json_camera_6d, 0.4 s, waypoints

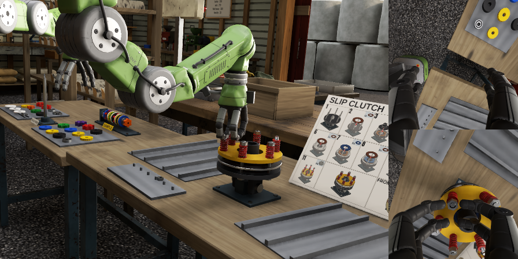R 98 27 1144, -5 98 21, 36 -18 92, 22, tips 19 -20 130, 18 18 131, -18 15 129, -18 -15 129. L -438 -164 1588, -5 97 22, 46 -18 87, 126, tips 19 74 147, 18 -74 147, -18 -74 146, -18 74 147. Base. Camera 1250, 6 -97 -22
{"right": {"position": [0.098, 0.027, 1.144], "rotation": [-0.932, -0.125, 0.340, 0.358, -0.182, 0.916], "gripper": 0.022, "thumb": [0.019, -0.020, 0.130], "index": [0.018, 0.018, 0.131], "middle": [-0.018, 0.015, 0.129], "ring": [-0.018, -0.015, 0.129]}, "left": {"position": [-0.438, -0.164, 1.588], "rotation": [-0.885, -0.150, 0.441, 0.463, -0.175, 0.869], "gripper": 0.126, "thumb": [0.019, 0.074, 0.147], "index": [0.018, -0.074, 0.147], "middle": [-0.018, -0.074, 0.146], "ring": [-0.018, 0.074, 0.147]}, "base": [0.000, 0.000, 0.000]}

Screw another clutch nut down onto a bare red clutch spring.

{"right": {"position": [0.096, 0.023, 1.159], "rotation": [-0.836, 0.078, -0.543, -0.546, -0.206, 0.812], "gripper": 0.025, "thumb": [0.019, -0.020, 0.130], "index": [0.018, 0.020, 0.131], "middle": [-0.018, 0.019, 0.130], "ring": [-0.018, -0.019, 0.130]}, "left": {"position": [-0.439, -0.164, 1.588], "rotation": [-0.885, -0.150, 0.441, 0.463, -0.175, 0.869], "gripper": 0.126, "thumb": [0.018, 0.073, 0.148], "index": [0.018, -0.073, 0.147], "middle": [-0.018, -0.075, 0.146], "ring": [-0.018, 0.075, 0.146]}, "base": [0.000, 0.000, 0.000]}
